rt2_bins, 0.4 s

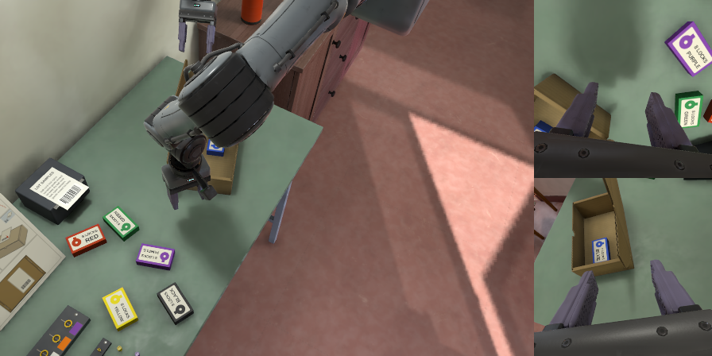R 426 115 991, -34 66 -67, 91 40 -7, 64. L 200 481 909, 0 0 -100, 54 84 0, 58. Base. Camera -156 937 1830, 20 -54 -82, -87 -49 11

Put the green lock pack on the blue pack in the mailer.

0 128 128 128 128 128 128 80 181 170 114 127 128 166 97 128 128 128
